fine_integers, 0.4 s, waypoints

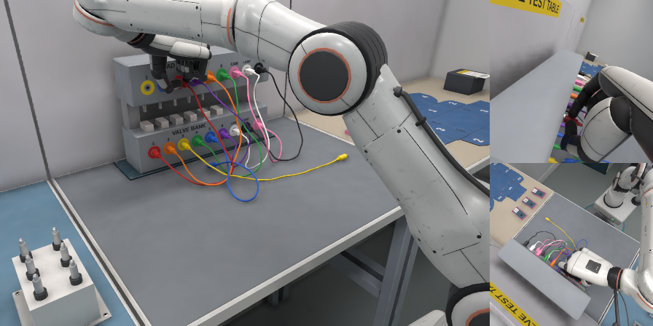R 756 136 1060, 35 -22 -91, 10 -96 27, 0, tips 23 52 155, 26 78 157, 10 63 89, -14 61 80, -31 59 73. Base. Camera -83 460 1312, 77 -45 -45, -50 -87 1
75647,13602,105977,28392,2150,4881,0,2331,5209,15463,2592,7843,15703,950,6345,8938,-1410,6064,7981,-3142,5896,7251,0,0,0

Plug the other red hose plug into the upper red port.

75790,13536,106031,28381,2129,4892,0,2767,7262,14349,2985,5997,14517,947,6349,8930,-1422,6079,7942,-3008,5907,7301,15,3,0
